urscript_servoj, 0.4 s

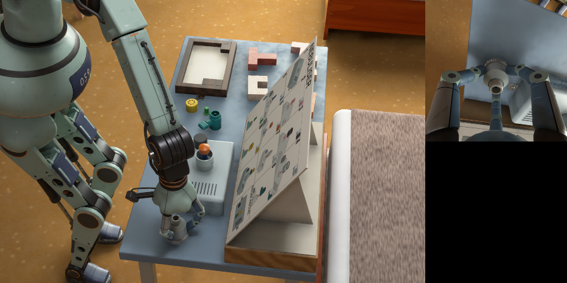R joints 43 59 74 7 42 -127, 419 -420 35, -1 1 -100, 20 98 1, 41, tips 0 -29 146, 25 14 146, -24 14 146. Torso joints 288. Base. Camera 690 -1359 1237, -14 71 -69, 98 18 -1
servoj([0.7512, 1.0379, 1.2907, 0.1305, 0.7369, -2.2134])
rq_move(182)
set_thumb([0.000, -0.029, 0.146])
set_index([0.025, 0.014, 0.146])
set_middle([-0.024, 0.014, 0.146])
set_torso([0.288])
set_base([0.000, 0.000, 0.0000])

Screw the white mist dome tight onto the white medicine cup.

servoj([0.7521, 1.0300, 1.2955, 0.1300, 0.7393, -2.2136])
rq_move(216)
set_thumb([0.000, 0.004, 0.128])
set_index([-0.014, -0.008, 0.117])
set_middle([0.014, -0.008, 0.118])
